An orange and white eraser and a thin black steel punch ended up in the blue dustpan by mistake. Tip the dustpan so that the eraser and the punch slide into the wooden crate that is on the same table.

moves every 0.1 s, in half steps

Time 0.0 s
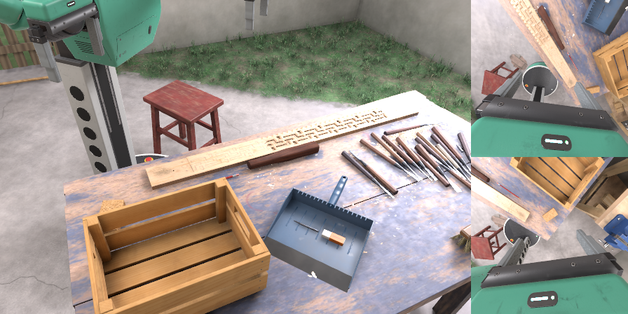C540 R423578406499600500462499407110e332532420 L514587493500600501462501407110e513544585

R498498503 L498498503
R499508504
R501522503498500499500
R501524503e499526483
Re501544469
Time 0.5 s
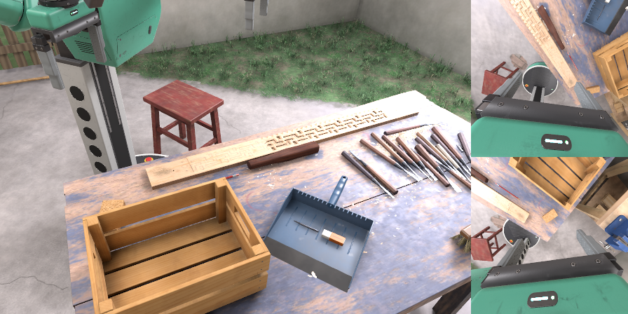C540 R424582406500600499462499407110e332535419 L514587493500600501462501407110e513544584

Re505558460
Re509562458
Re512564460
R499510504500500500460e516574458
R506544506499502497460e512584460
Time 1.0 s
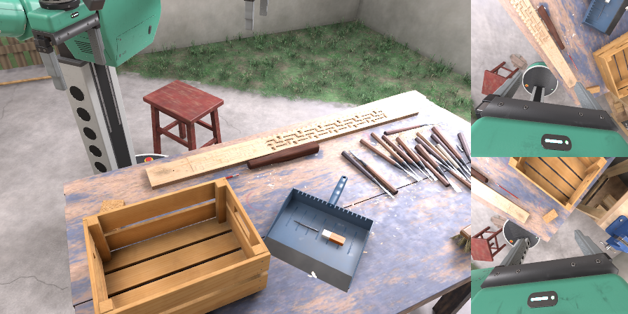C540 R424583406500600499462499408091e333551409 L514587493500600501462501407110e513544585

R513576506499502494460
R522598507497502493460
R531604511496502492500
R545602516496502492500
R554594517496502492500
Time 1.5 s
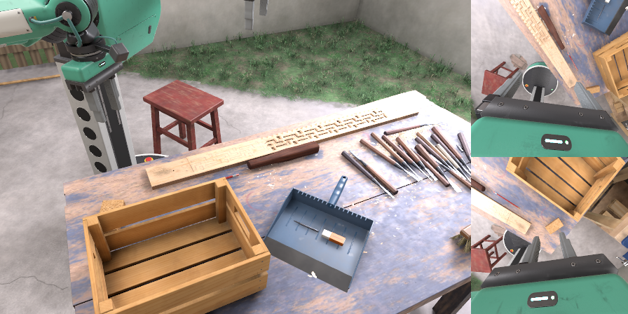C540 R432609408507600496460499408041e336566403 L514587493500600501462501407110e513544585

R559584516496502492500e562622457
R562572515496502492500e573660462
R573564517496502492500e593676473 L499498502
R584562522494504491500
R595556527494504491500e607614494
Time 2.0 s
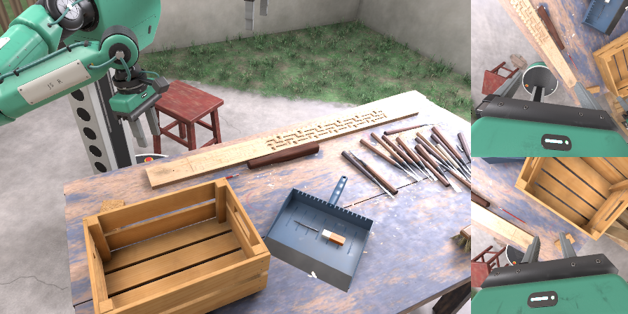C540 R451628412514599492457499410041e356602396 L514587492500600501462501407110e513544585

R601550529495502489500e604582502
R603542526495502489500e603570508
R606538525493502488500 L496498502
R608532526493504488500
R609526527493504488500
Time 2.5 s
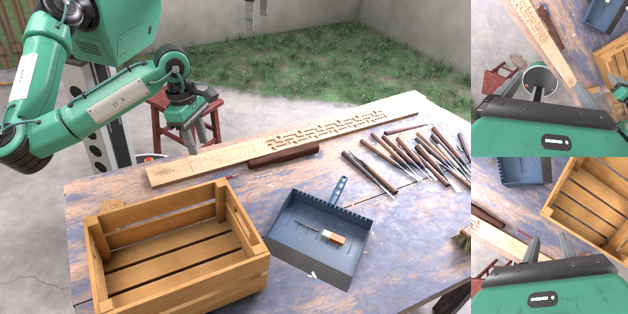C540 R479639419522597487455499411041e383621399 L514588493500600501462501407110e513544585

R610522526495502489500
R609522524495502489500 L499498504
R610524526495502489500
R610526523493504488500
R608528522493504488500
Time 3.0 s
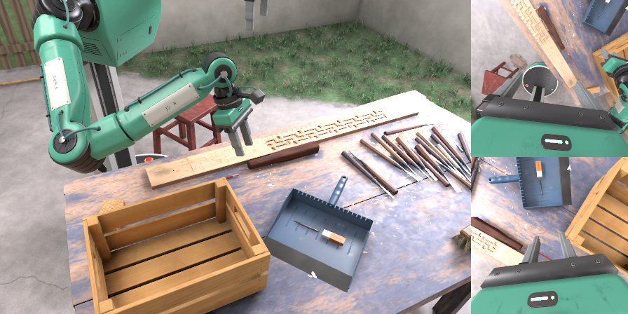C540 R508645425530594482452499412041e408629408 L514588493500600501462501407110e513544585

R608532519495502489500
R606536518495502489500
R604540517495502489500
R599548513494502491500
R597554509494502491500
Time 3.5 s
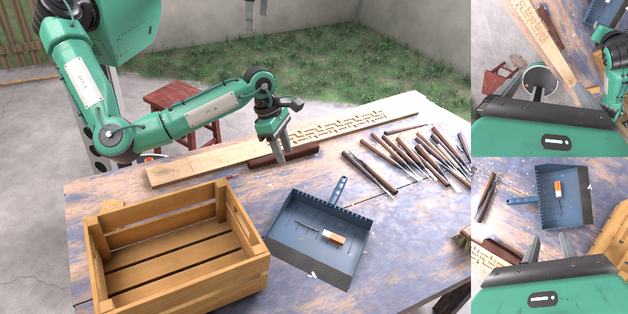C540 R536656430537590478451499413041e427633420 L514588493500600501462501407110e513544584

R592562506495504489500
R587570500497504491500
R568570495497502493500
R550566490497500493500
R528552490497500493500
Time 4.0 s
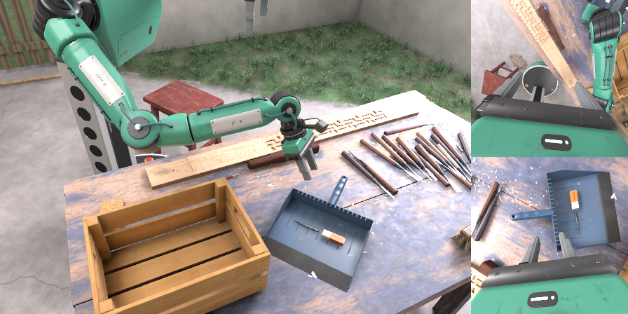C540 R555674430542587475449500414041e440636432 L514588493500600501462501407110e513544584

R514538490
R504520491
hold
hold
hold
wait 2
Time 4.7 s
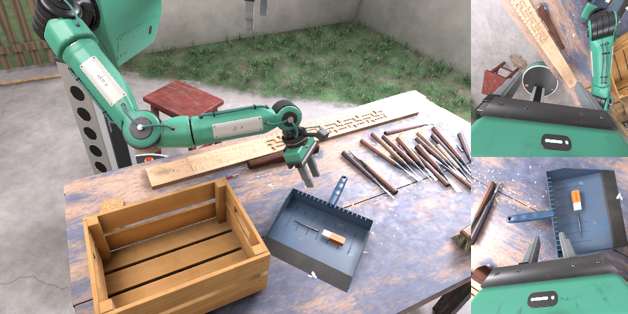C540 R556678428543587474449500414041e440637434 L514587493500600501462501407110e513544585

R496496502
hold
hold
hold
R502504497
R506512492
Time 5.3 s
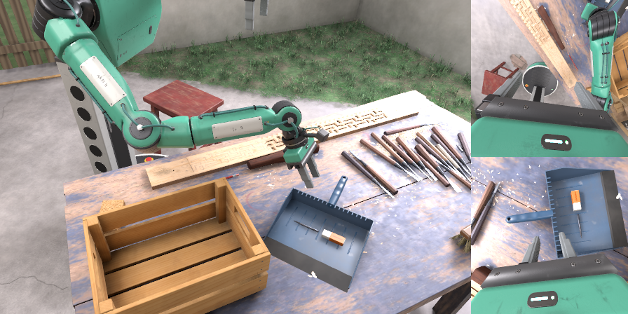C540 R556678428543587474449500414041e440637434 L514587493500600501462501407110e513544584

R512526486500502500500
R518538481
R523550477
R524556475
R519552482
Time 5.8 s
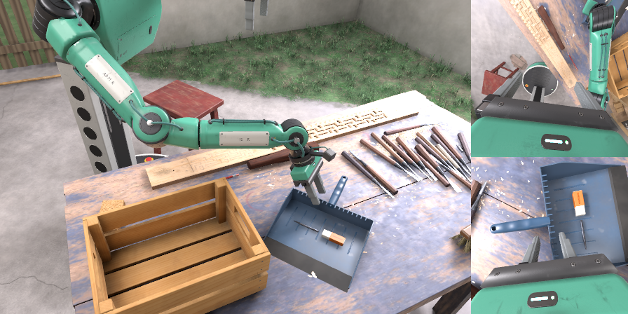C540 R562691422542587474448500415041e445637439 L514588493500600501462501407110e513544584

R515542488
R509528494498502499500
R504516498498500499460
R500506500
R499500502500500500500
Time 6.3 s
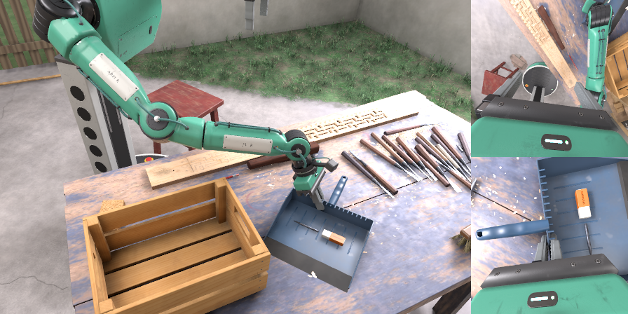C540 R564697420543587474448500415003e448636444 L514587493500600501462501407110e513544584

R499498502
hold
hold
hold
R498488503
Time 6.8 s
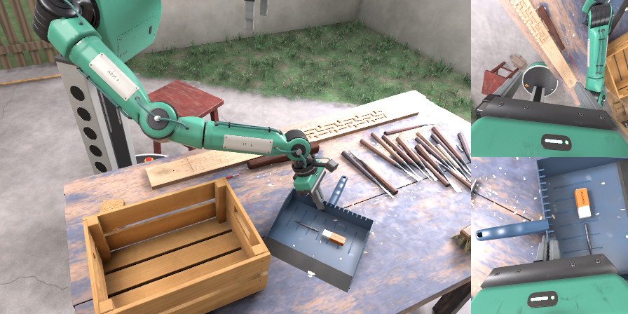C540 R564697420543587474448500415003e449636444 L514587493500600501462501407110e513544584

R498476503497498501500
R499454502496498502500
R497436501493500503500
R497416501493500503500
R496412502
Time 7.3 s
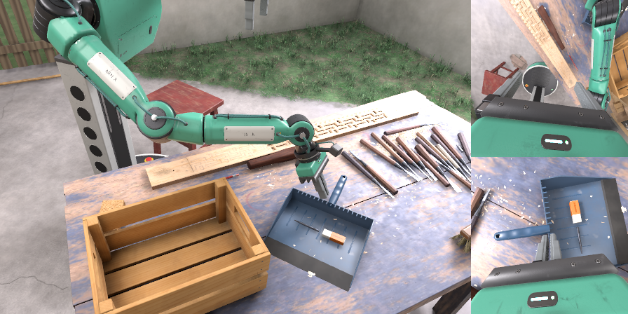C540 R564682421541586471448496414000e448634441 L514587493500600501462501407110e513544585

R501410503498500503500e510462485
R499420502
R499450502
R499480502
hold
